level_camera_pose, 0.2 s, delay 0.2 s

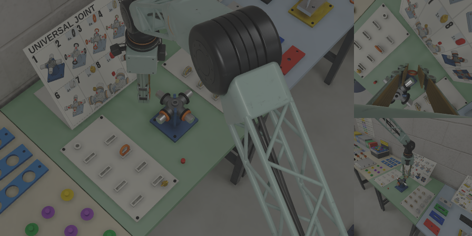R -58 1256 848, 0 100 -1, 3 1 100, 35. Base. Camera 1359, 3 86 51, 100 -3 0
R486814462500600499503501600035 B500500500

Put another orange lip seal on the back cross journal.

R491813467500600500559500580026
